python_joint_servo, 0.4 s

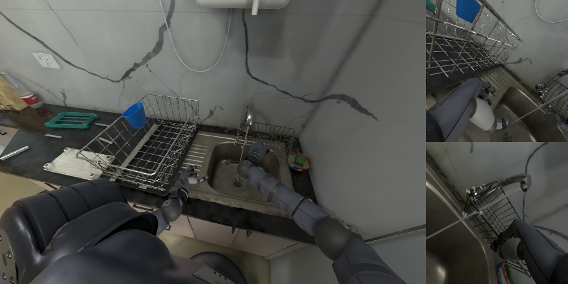R joints 53 -4 -86 61 -24 -70 73, 662 71 265, 60 -30 -74, 80 26 54, 0, tips 13 49 123, 21 46 124, 4 53 125, -12 47 120, -28 49 109. L joints -37 18 -5 124 -48 -31 146, 408 274 259, 85 -39 -36, -39 -92 7, 35, tips 15 -12 125, 15 -82 126, 6 -44 74, -10 -40 66, -22 -39 60. Torso joints 766. Base. Head 30 46. Camera 120 41 843, 60 35 -72, 51 -86 0
right.servo_j([0.920, -0.065, -1.500, 1.071, -0.418, -1.228, 1.275])
right.gripper.move(0.000)
right.move_thumb(0.013, 0.049, 0.123)
right.move_index(0.021, 0.046, 0.124)
right.move_middle(0.004, 0.053, 0.125)
right.move_ring(-0.012, 0.047, 0.120)
right.move_little(-0.028, 0.049, 0.109)
left.servo_j([-0.645, 0.308, -0.079, 2.172, -0.843, -0.546, 2.544])
left.gripper.move(0.035)
left.move_thumb(0.015, -0.012, 0.125)
left.move_index(0.015, -0.082, 0.126)
left.move_middle(0.006, -0.044, 0.074)
left.move_ring(-0.010, -0.040, 0.066)
left.move_little(-0.022, -0.039, 0.060)
torso.move(0.766)
base.move(0.000, 0.000, 0.000)
head.move(0.532, 0.800)

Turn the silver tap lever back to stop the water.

right.servo_j([0.913, -0.056, -1.496, 1.091, -0.430, -1.276, 1.270])
right.move_thumb(0.016, 0.058, 0.119)
right.move_index(0.020, 0.044, 0.123)
right.move_middle(0.004, 0.049, 0.123)
right.move_ring(-0.012, 0.045, 0.120)
right.move_little(-0.028, 0.049, 0.110)
left.move_middle(0.006, -0.043, 0.074)
left.move_little(-0.021, -0.039, 0.060)
head.move(0.529, 0.799)
